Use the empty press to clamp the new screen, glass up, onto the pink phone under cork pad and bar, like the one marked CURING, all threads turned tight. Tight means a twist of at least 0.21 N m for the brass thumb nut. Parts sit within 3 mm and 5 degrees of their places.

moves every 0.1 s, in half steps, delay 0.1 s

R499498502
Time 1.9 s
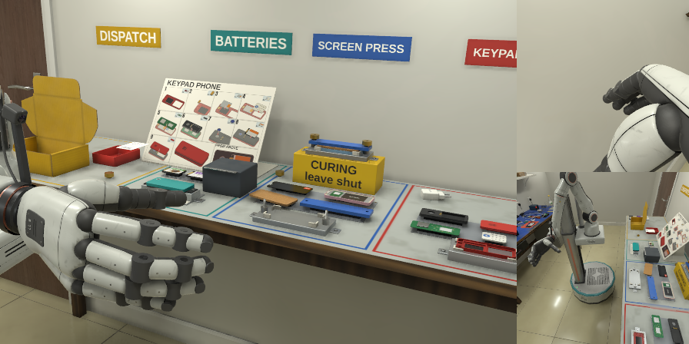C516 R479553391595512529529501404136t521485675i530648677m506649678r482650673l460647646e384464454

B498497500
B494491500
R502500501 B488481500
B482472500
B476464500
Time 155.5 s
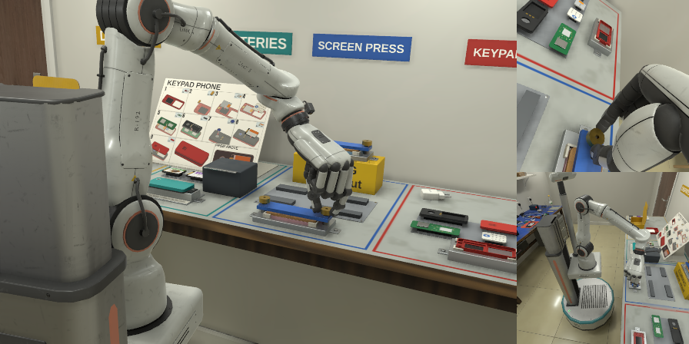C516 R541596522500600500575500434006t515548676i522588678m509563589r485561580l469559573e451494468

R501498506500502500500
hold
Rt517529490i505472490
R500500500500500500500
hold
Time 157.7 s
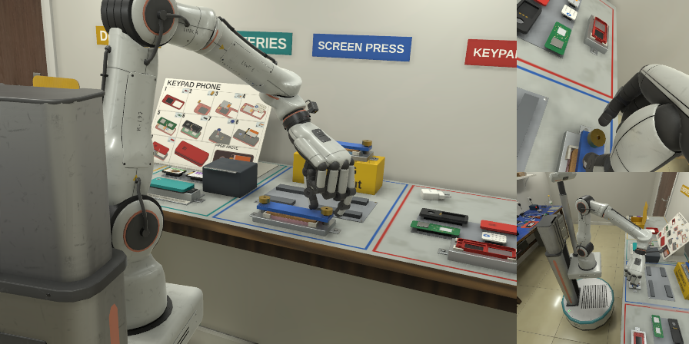C516 R542596523500600500574500433027t521533676i522601678m509562604r486558592l469556583e451494468

Rr500500501
R500496500
R500492500
R499484497
R499478497
R500474500
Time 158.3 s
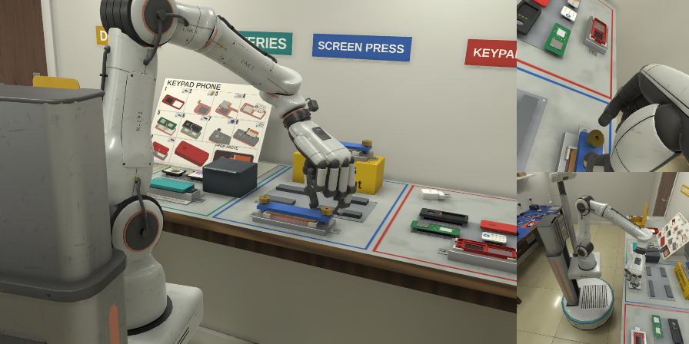C516 R542594523500600500574500433027t521533676i522601678m509562605r486558593l470556584e451494467

R500476500
R500484500
hold
R500498500
hold
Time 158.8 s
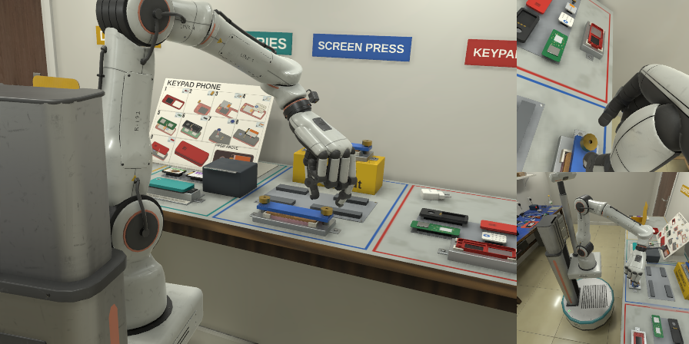C516 R542590523500600500574500433027t521533676i522601678m509562605r486558593l470556584e450494467

R498498499
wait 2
R496484500
R491470504
R483462508498494499500
R478468510496486500500
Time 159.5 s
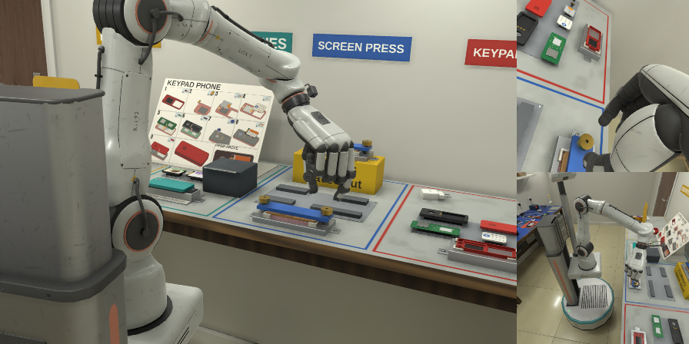C516 R540585524500600500575500434027t521533676i522601678m509562605r486558593l470556584e448494465

R480478509493476500500
R487488506491468499500
R490492505491466499500
R490490505491466499500
R490490505490466496500
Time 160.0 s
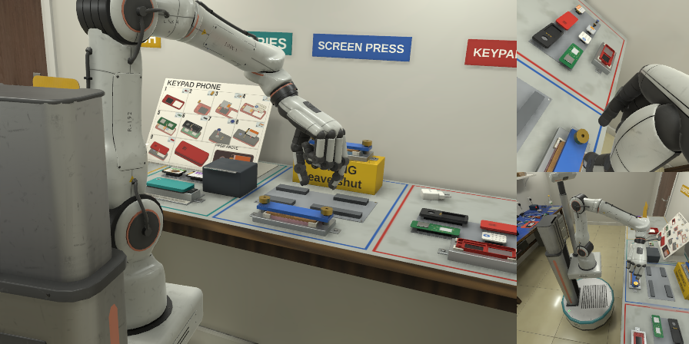C516 R536581525502600491591495458027t521533676i522601678m509562605r486558593l470556584e443493459

R487492506490466496500
R486490508491466499500
R486490508491466499500
R484488507492466497500
R481488507492466497500
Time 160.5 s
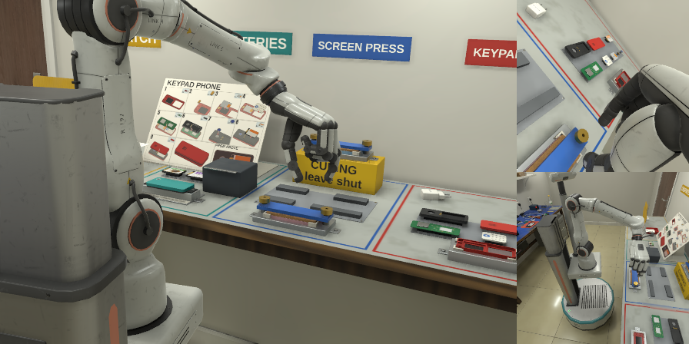C516 R533578527509598484599490491027t521533676i522601678m509562605r486558593l470556584e439493452

R480486506491466499500
R480486509491466499500
R480488509491466499500
R481488507492466497500
R481486507492466497500
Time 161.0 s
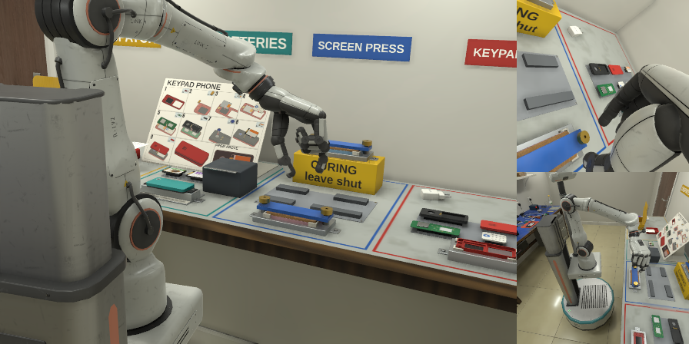C516 R528575529517596478596489524027t521533676i522601678m509562605r486558593l470556584e434494444

R481486507491466499500
R482488506493470500500
R484490507493474500500
R488492504496478500500
R493494503497484501500
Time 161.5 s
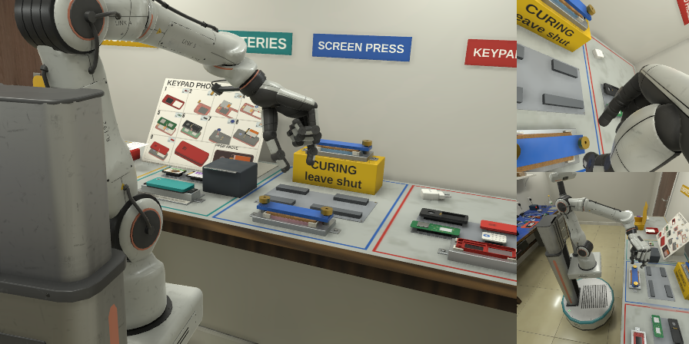C516 R524572531524594476586490551027t521533676i522601678m509562605r486558593l470556584e430496437

R496498500
hold
R500500500
R500498500500500500500
hold
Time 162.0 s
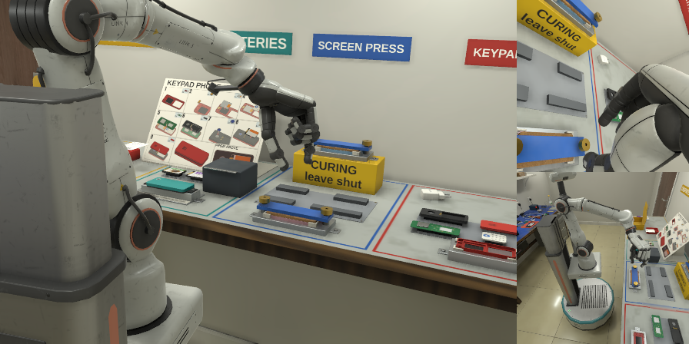C516 R523571531525594477584491553027t521533676i522601678m509562605r486558593l470556584e430496437

hold
hold
hold
hold
hold
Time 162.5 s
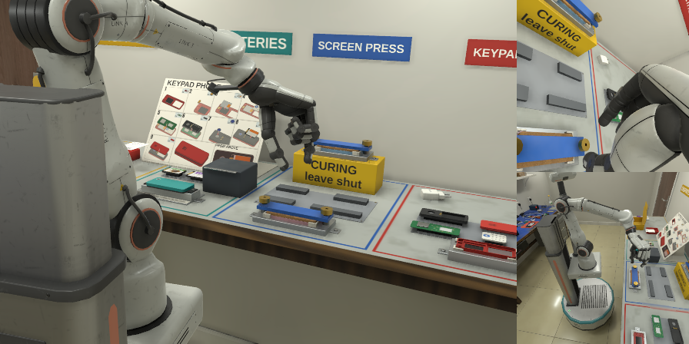C516 R523571531525594477584491553027t521533676i522601678m509562605r486558593l470556584e430496437

done
